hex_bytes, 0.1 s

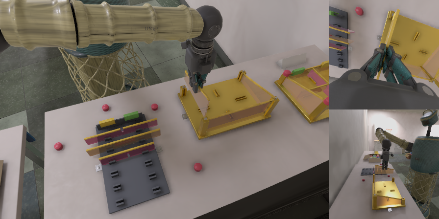R 103 549 496, 0 100 -2, 95 1 31, 4. Base. Camera 736, -1 82 58, 100 1 0

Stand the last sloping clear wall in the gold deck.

7F57FF873800800800FFF800800800
